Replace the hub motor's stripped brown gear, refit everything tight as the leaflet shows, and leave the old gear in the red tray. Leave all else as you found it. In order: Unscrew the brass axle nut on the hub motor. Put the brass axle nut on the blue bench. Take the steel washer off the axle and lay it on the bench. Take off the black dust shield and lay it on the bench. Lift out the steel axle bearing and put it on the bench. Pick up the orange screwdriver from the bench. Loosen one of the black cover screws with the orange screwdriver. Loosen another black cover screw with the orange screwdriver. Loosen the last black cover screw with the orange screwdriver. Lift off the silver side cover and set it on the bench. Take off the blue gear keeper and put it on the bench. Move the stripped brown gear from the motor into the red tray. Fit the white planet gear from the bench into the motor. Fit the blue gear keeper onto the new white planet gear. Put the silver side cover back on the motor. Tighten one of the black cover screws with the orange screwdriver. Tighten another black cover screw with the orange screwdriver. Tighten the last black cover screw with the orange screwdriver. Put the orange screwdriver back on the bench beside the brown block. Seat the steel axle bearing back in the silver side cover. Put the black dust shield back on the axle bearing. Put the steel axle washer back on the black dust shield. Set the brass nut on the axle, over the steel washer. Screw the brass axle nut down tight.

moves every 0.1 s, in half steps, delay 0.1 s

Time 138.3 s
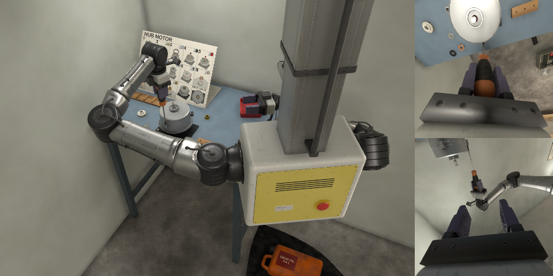C544 R528728536400500490510500400056e645753507 L446716542501600500566500425029e412689470

hold
hold
L500498500
L501492499500510503500
L501490499501554501500
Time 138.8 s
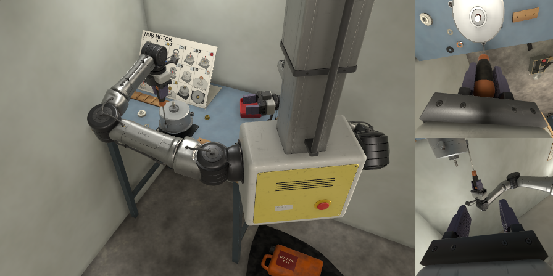C544 R529728536400500490510500400056e645753507 L446715542500600500566500424029e412689470

L501494499500598500500
L500498497500618500500
L501500496499622501500e498498496
L498500496500624500500
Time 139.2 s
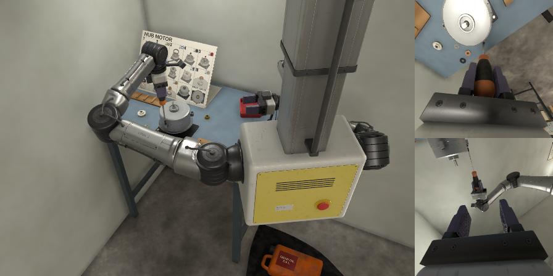C544 R528728536400500490510500400056e645753507 L446715541500600501505500400029e411689470

L497498497500624500500
L497500497500624500500
L497500497499624501500
L499500499500624500500e498498496
